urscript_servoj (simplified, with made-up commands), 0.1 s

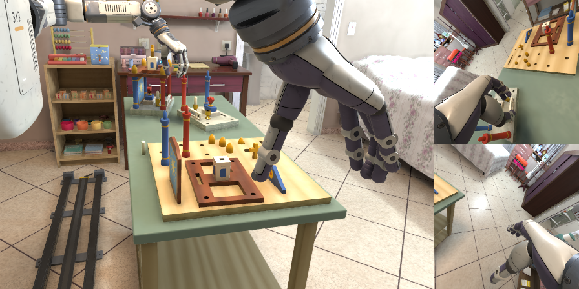R joints 5 110 -2 116 -89 51 -149, 484 -419 287, 0 0 -100, 100 0 0, 96, tips 15 -12 123, 21 106 124, 4 106 125, -13 107 122, -28 104 102. L joints 65 91 -64 87 117 -65 -49, 475 527 205, 0 1 -100, -77 63 0, 31, tips 15 -24 125, 24 -70 126, 6 -70 126, -10 -40 66, -21 -39 60. Torso joints 672. Base. Camera 294 -704 439, 26 89 -38, 96 -26 5
right: servoj([0.0871, 1.9198, -0.0420, 2.0240, -1.5507, 0.8855, -2.6012])
right: rq_move(0)
right: set_thumb([0.015, -0.012, 0.123])
right: set_index([0.021, 0.106, 0.124])
right: set_middle([0.004, 0.106, 0.125])
right: set_ring([-0.013, 0.107, 0.122])
right: set_little([-0.028, 0.104, 0.102])
left: servoj([1.1273, 1.5855, -1.1102, 1.5268, 2.0386, -1.1259, -0.8483])
left: rq_move(174)
left: set_thumb([0.015, -0.024, 0.125])
left: set_index([0.024, -0.070, 0.126])
left: set_middle([0.006, -0.070, 0.126])
left: set_ring([-0.010, -0.040, 0.066])
left: set_little([-0.021, -0.039, 0.060])
set_torso([0.672])
set_base([0.000, 0.000, 0.0000])

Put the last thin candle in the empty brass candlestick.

right: servoj([0.0858, 1.9201, -0.0409, 2.0239, -1.5510, 0.8853, -2.6009])
left: servoj([1.0747, 1.6280, -1.1492, 1.6829, 2.1042, -1.0710, -0.9551])
set_base([0.000, 0.000, -0.0001])
